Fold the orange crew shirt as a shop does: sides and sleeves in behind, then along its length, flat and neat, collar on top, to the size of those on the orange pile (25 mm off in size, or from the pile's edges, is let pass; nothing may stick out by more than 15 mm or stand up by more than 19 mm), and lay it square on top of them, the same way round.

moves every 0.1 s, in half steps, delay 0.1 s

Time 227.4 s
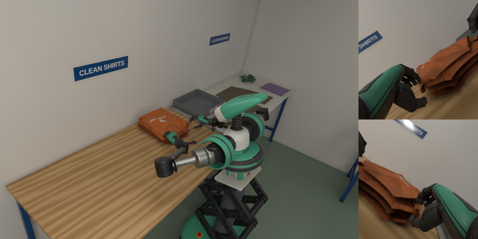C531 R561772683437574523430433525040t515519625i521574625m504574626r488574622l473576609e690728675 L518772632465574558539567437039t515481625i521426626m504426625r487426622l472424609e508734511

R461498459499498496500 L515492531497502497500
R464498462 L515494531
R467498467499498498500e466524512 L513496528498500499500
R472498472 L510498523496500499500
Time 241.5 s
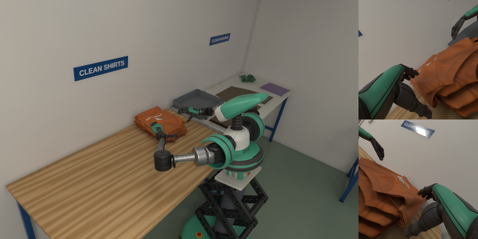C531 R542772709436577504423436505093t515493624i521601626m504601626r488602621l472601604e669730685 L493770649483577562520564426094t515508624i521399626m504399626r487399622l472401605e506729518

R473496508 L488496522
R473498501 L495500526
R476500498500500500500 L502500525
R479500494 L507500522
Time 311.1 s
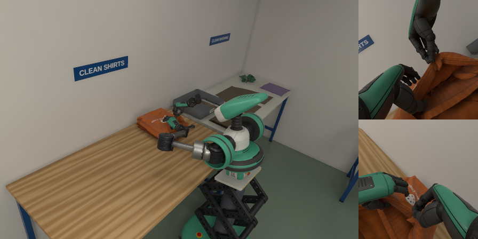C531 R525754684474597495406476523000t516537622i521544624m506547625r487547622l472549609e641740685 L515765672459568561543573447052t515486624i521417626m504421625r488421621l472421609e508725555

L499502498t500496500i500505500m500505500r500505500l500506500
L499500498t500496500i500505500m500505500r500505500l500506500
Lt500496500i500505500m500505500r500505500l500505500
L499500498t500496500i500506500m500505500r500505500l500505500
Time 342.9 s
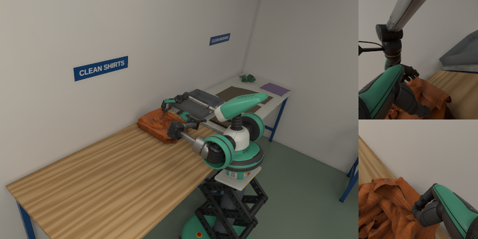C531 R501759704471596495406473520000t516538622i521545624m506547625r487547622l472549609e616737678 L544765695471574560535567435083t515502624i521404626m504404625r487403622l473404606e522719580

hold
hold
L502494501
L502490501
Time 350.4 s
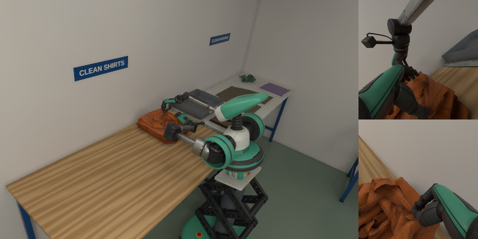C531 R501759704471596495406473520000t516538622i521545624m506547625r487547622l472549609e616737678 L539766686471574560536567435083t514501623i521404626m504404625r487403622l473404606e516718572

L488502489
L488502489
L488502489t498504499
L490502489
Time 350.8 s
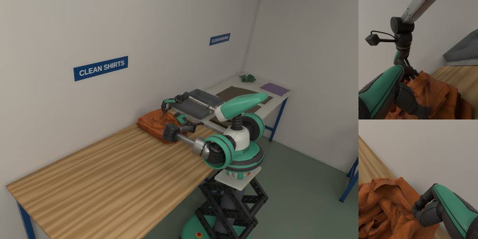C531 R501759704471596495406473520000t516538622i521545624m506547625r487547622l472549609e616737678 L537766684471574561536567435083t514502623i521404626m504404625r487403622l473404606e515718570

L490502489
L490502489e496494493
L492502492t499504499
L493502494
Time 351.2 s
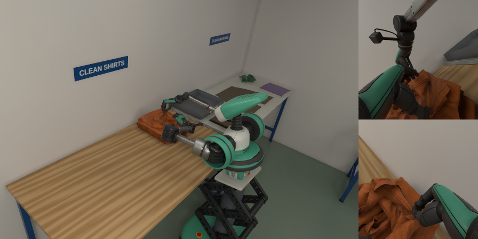C531 R501759704471596495406473520000t516538622i521545624m506547625r487547622l472549609e616737678 L535766682471574561536567435083t515501623i521404626m504404625r487403622l473404606e514718568

L495502497
Lt498504500
Lt498503500
hold
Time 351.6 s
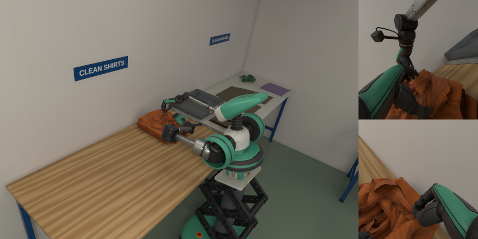C531 R501759704471596495406473520000t516538622i521545624m506547625r487547622l472549609e616737678 L534766682471574560536567435082t516501624i521404626m504404625r487403622l473404606e513717567

Lt497504499
L498498499t497504499
L500488500
L500480500t497503499
L500474500t499501500
L501476498t501499501
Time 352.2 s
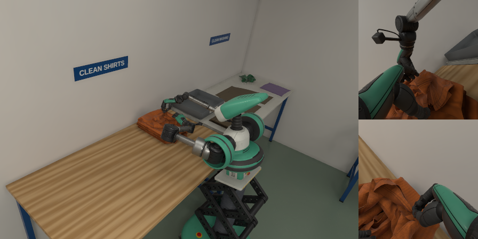C531 R501759704471596495406473520000t516538622i521545624m506547625r487547622l472549609e616737678 L534764682471574560536567435085t513504623i521404626m504404625r487403622l473404606e513717567

L500476494498498499500
L497476489497498497500e496480491
L494476484495498497500t501499501e495474486
L491478477495496497500e493474480
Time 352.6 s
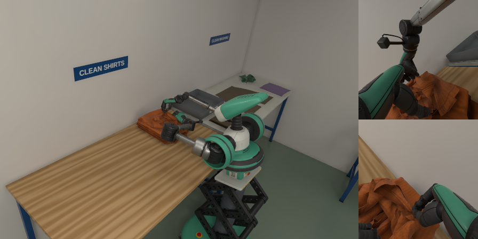C531 R501759704471596495406473520000t516538622i521545624m506547625r487547622l472549609e616737678 L534759681471575559537566434084t514503624i521404626m504404625r487403622l473404606e513714565

L487476470493494496500
L486478465491494494500
L484480467491496494500
L485480469491496496500
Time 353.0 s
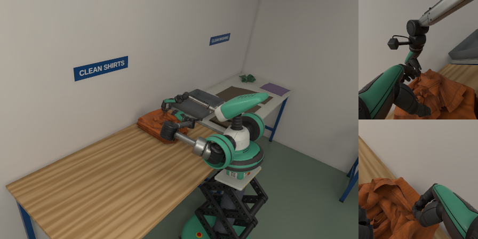C531 R501759704471596495406473520000t516538622i521545624m506547625r487547622l472549609e616737677 L531755675471579555541562433083t515502625i521404626m504404625r487403622l473404606e511709561

L485478471491496496500
L483478471493496496500e493474469
L483480471493498494500
L483484471493498496500
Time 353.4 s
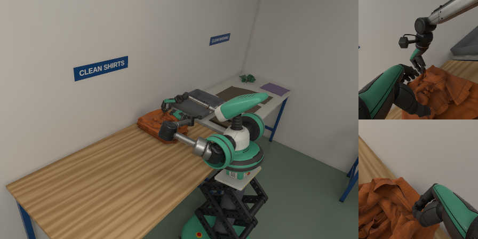C531 R501759704471596495406473520000t516538622i521545624m506547625r487547622l472549609e616737678 L528751669473583549545556430083t515502625i521404626m504404625r487403622l473404606e509705554

L482484473493496496500
L484486473495496497500
L486488476495498497500
L485490478495498497500
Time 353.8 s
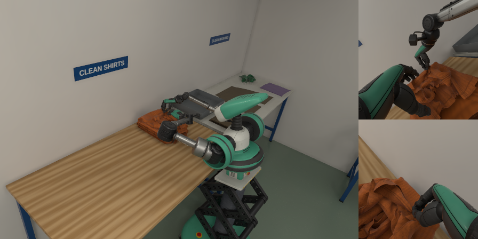C531 R501759704471596495406473520000t516538622i521545624m506547625r487547622l472549609e616737678 L524749663474586545548552429083t515502625i521404626m504404625r487403622l473404606e508702548

L487490480
L486492482497498497500
L488494482497500497500e499488479
L489494485497500497500e500490484
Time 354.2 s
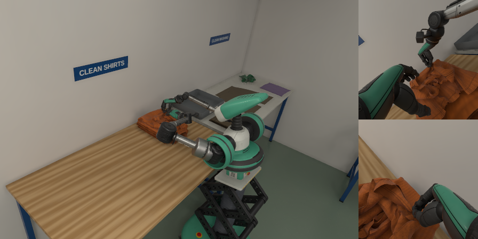C531 R501759704471596495406473520000t516538622i521545624m506547625r487547622l472549609e616737678 L521747658475587542549549428083t515502625i521404626m504404625r487403622l473404606e507701543

hold
hold
hold
hold
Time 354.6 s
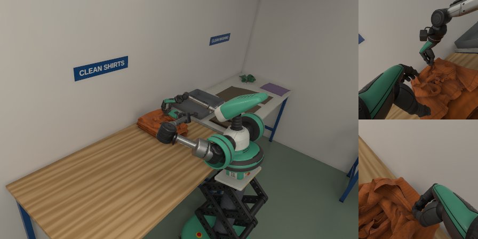C531 R501759704471596495406473520000t516538622i521545624m506547625r487547622l472549609e616737678 L520746657476588541550547427083t515502625i521404626m504404625r487403622l473404606e507700541

hold
R502496499 L496500501503498503500t500496500i500504500m500505500r501505500l500510503
R502492499 L492502506505498503500t500490500i500510500m500511500r501510500
R502488499 L489504510507500504500t500489500i500511500m500512500r500512500
R503486497 L487504511509500506500t500491500i500509500m500505500r500505500
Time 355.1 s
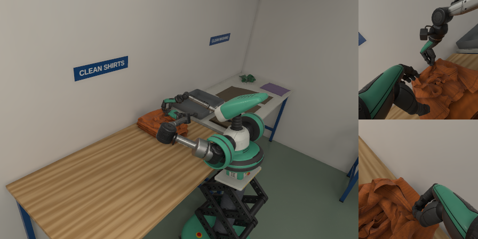C531 R502758703471596495406473520000t516538622i521545624m506547625r487547622l472549609e617737678 L519747657475587543550549429069t515496625i521411626m504412625r488410622l473413609e507701542

R505486495 L485504511509498506500t500497500i500504500m500503500r500504500
R505486495 L486506513511498507500t500502500i500499500m500501500
R505486495 L483508516511498507500t500494500i500503500m500504500
R507484496501500498500 L483510516512498509500t500499500i500501500m500501500
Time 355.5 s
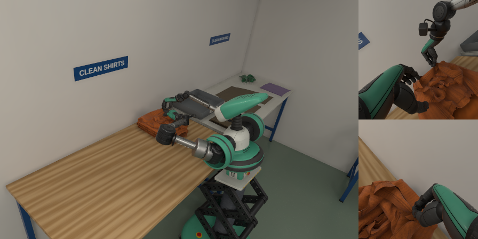C531 R502755703471596495406473520000t516538622i521545624m506547625r487547622l472549609e617736678 L516747660470583548548556433060t515491625i521416626m504416625r488416622l473414609e507703542

R508484494 L481510516512498509500t500495500i500503500m500502500e498514508
R508484492 L481512516512498509500t500501500i500499500m500499500
R511486490 L481512518512500509500
R511488490 L481516516511500507500
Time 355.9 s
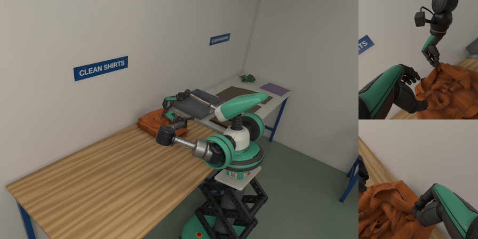C531 R504752701472596496406473521000t516538622i521545624m506547625r487547622l472549609e618735679 L512749664465576554545565438055t515488625i521418626m504418625r488416622l473414609e506707545

R508488492 L482514514511500507500
R508488492 L484514512511500507500
R510490494499500498500 L487512511509500506500
R510490494 L489512512507500504500
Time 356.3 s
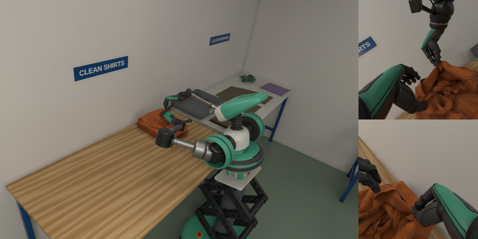C531 R506750700472596496406473521000t516538622i521545624m506547625r487547622l472549609e620735680 L508752667462571560542571443057t515489625i521417626m504417625r488416622l473414609e506712546

R508492494 L491512510507500504500
R506492493 L492510508e500508506
L495506505503500503500e500502506
Re505494503 L498500501
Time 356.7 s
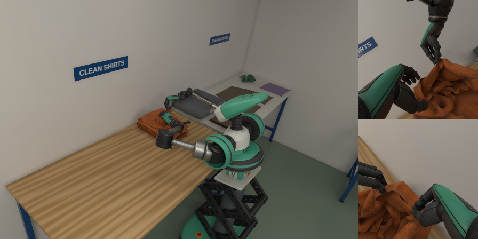C531 R507749699473596495406474521000t516538622i521545624m506547625r487547622l472549609e622735680 L506754669460567562540574446057t515489625i521417626m504417625r488416622l473414609e506715548

hold
hold
hold
hold
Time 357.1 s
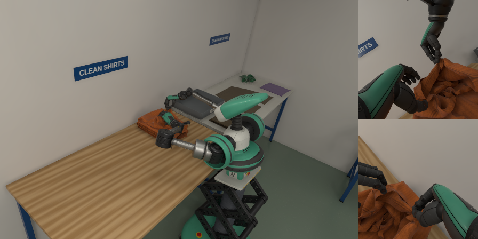C531 R507749699473596495406474521000t516538622i521545624m506547625r487547622l472549609e622734681 L506754669460567563540575446057t515489625i521417626m504417625r488416622l473414609e506715548

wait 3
L498494499497500497500t500505500i500495500m500495500r500496500l500499500
L496488501494500492500
L496484501490500491500
L496484501488500491500m500499500l500499500
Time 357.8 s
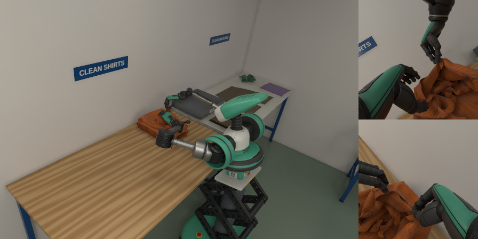C531 R507749699473596495406474521000t516538622i521545624m506547625r487547622l472549609e622734681 L506753670461569561541572445064t515492625i521413626m504413625r488413622l473413609e506714548

L496484501488502491500r500499500
L495482503488502489500l500498500
L495482505487502488500l500498500
L494482507485502488500
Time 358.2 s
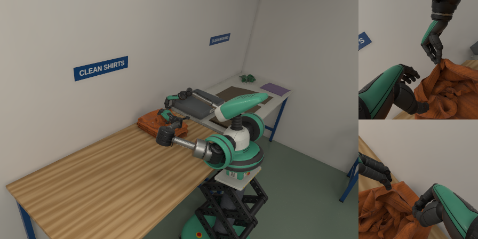C531 R507749699473596495406474521000t516538622i521545624m506547625r487547622l472549609e622734681 L505751670467576555546564439066t515494625i521412626m504412625r488412622l473412609e506709547

L494484507485502488500l500499500
L492486506483502485500e510466509
L489488510483502485500e513462514
L488490513481504485500e514466518
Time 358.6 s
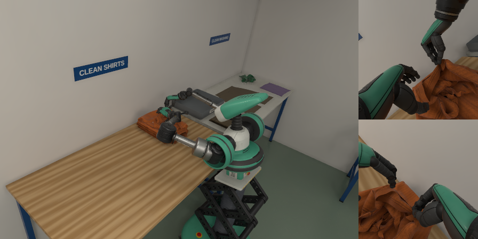C531 R507749699473596495406474521000t516538622i521545624m506547625r487547622l472549609e622734681 L504749671475585547550553431066t515494625i521412626m504412625r488412622l472410609e508703548

L487496517479504484500
L484492521480504482500
L484492521479504484500
L487492519481504485500
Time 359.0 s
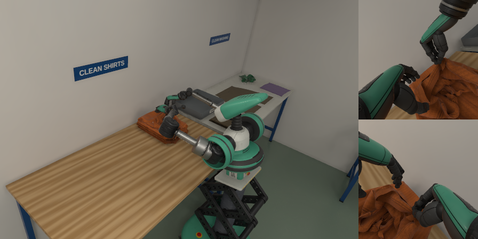C531 R507749699473596495406474521000t516538622i521545624m506547625r487547622l472549609e622734681 L501748674486593534553536424066t515494625i521412626m504412625r488412622l472410609e511698553

L490494516485502488500
L491500512486502490500
L492506508489500493500e509502521
L495514505491500494500e507504520
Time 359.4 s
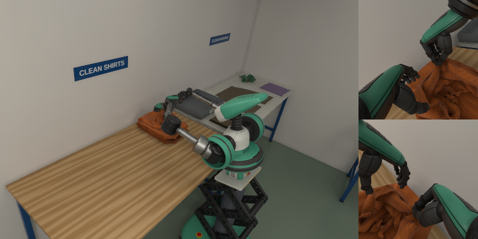C531 R507749699473596495406474521000t516538622i521545624m506547625r487547622l472549609e622734681 L499747677495597523554522419066t515494625i521412626m504412625r488412622l472410609e513697559

L498522501493500494500
L500528500493500496500
L499524502
L499522502
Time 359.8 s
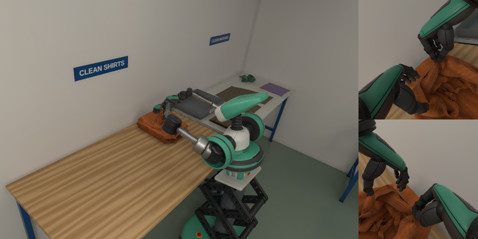C531 R507749699473596495406475521000t516538622i521545624m506547625r487547622l472549609e622734681 L498752677499599517555515418066t515494625i521412626m504412625r488412622l472410609e514699562

L498522499
L501520498
L501512498
hold
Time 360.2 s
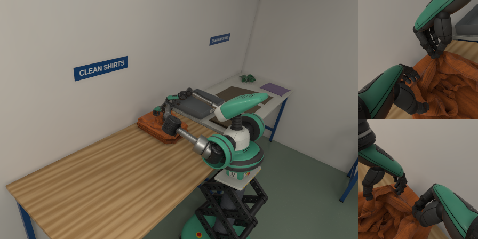C531 R507749699473596495406474521000t516538622i521545624m506547625r487547622l472549609e622734681 L498756677499599516555514418066t515494625i521412626m504412625r488412622l472410609e514701563

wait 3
Lt500498500i500503500m500504500r500504500l500504500
L500500500t500497500i500504500m500505500r500505500l500505500
Lm500505500r500505500l500505500
Lt500497500i500504500m500505500r500505500l500505500
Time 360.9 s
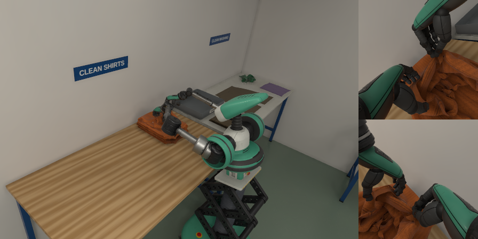C531 R507749699473596495406474521000t516538622i521545624m506547625r487547622l472549609e622734681 L498757677499599516555514418062t515492625i521415626m504415625r488415622l473414609e514701563

Lt500497500i500504500m500505500r500505500l500505500
Li500504500m500505500r500505500l500505500
Lt500497500i500505500m500505500r500505500l500505500
Lt500496500i500505500m500505500r500505500l500505500
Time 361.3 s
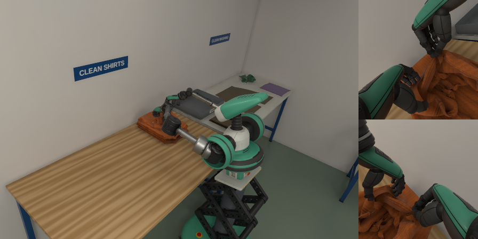C531 R507749699473596495406474521000t516538622i521545624m506547625r487547622l472549609e622734681 L498757677499599516555514418053t515489625i521419626m504422625r488421622l472420609e514701563

Li500505500m500505500r500505500l500505500
Lt500496500i500506500m500505500r500505500l500505500
Lt500495500i500506500m500505500r500505500l500505500
Lt500494500i500506500m500505500r500505500l500505500
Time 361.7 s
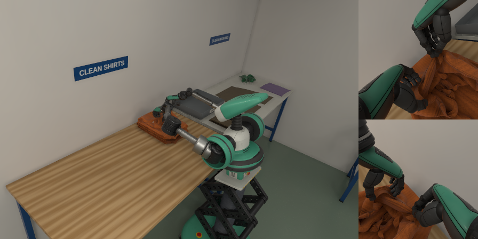C531 R507749699473596495406474521000t516538622i521545624m506547625r487547622l472549609e622734681 L498757677499599516555514418043t515485625i521426626m504428625r488427622l472427609e514701563

Lt500494500i500506500m500505500r500505500l500505500
Lt500494500i500506500m500505500r500505500l500505500
Lt500494500i500507500m500505500r500505500l500505500
Lt500493500i500507500m500505500r500505500l500505500
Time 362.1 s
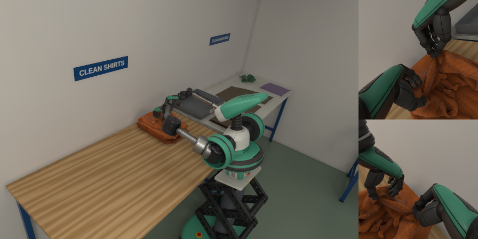C531 R507749699473596495406474521000t516538622i521545624m506547625r487547622l472549609e622734681 L498757677499599516555514418029t515478625i521433626m504434625r488434622l472433609e514701563

Lt500493500i500507500m500505500r500505500l500505500
Lt500493500i500507500m500505500r500505500l500505500
Lt500493500i500507500m500505500r500505500l500505500
Lt500493499i500507499m500505499r500506500l500505500
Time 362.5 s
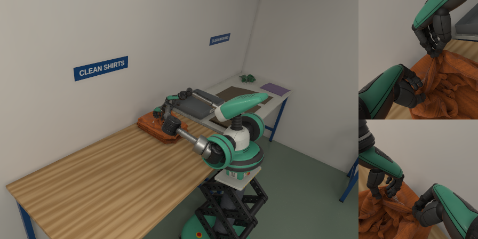C531 R507749699473596495406474521000t516538622i521545624m506547625r487547622l472549609e622734681 L498757677499599516555514418014t515470625i521442626m504440626r488440622l472439609e514701563

Lt499493500i500508499m500506500r500506500l500505500
Lt499493500i500507499m500505500r500506500l500505500
Lt499493499i500506498m500505500r500506499l501505500
Lt500490498m500506499r500506499l501505500
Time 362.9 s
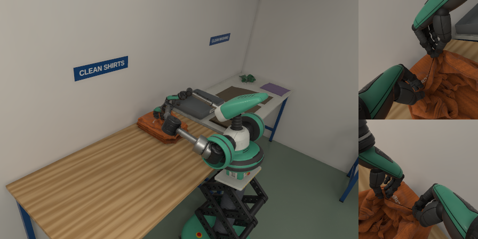C531 R507749699473596495406474521000t516538622i521545624m506547625r487547622l472549609e622734681 L498757677499599516555514418003t515465626i522448626m504446626r488447622l472446609e514701563

Lt500494498i499503499m500507499
Lt500485496i499507498m500504498
Lt502473490i498513494m501506496
Lt504463483i497519491m501508494
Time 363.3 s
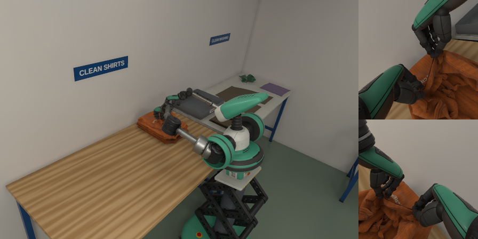C531 R507749699473596495406474521000t516538622i521545624m506547625r487547622l472549609e622734681 L498757677499599516555514418001t515465626i521450626m504449627r488452621l473451609e514701563

Lt504463482i497521490
Lt504464483
hold
L501500498
L500502500
L500502500
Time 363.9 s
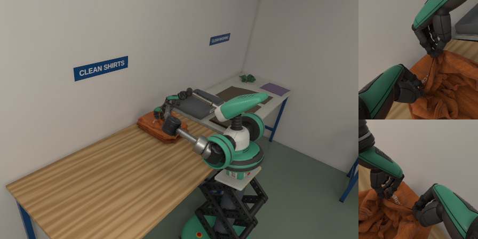C531 R507749699473596495406474521000t516538622i521545624m506547625r487547622l472549609e622734681 L498757677499599516555514418000t516462625i522448626m503448626r488452621l473451609e514701563

L500502500
L500502500
hold
L500502500
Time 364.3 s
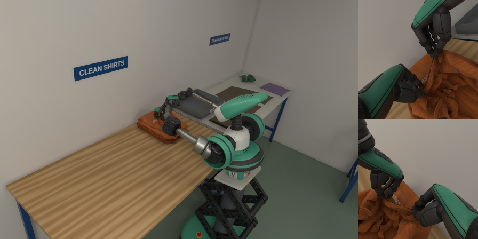C531 R507749699473596495406474521000t516538622i521545624m506547625r487547622l472549609e622734681 L498758677499599516555514418000t516462625i522448626m503448626r488452621l473451609e514702563

L500502500
L500504500
hold
L498502499
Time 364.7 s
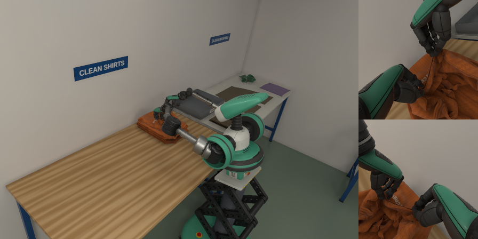C531 R507749699473596495406474521000t516538622i521545624m506547625r487547622l472549609e622734681 L498758678499599516555514418000t516462625i522448626m503448626r488452621l473451609e514702564

hold
L500502500
hold
hold
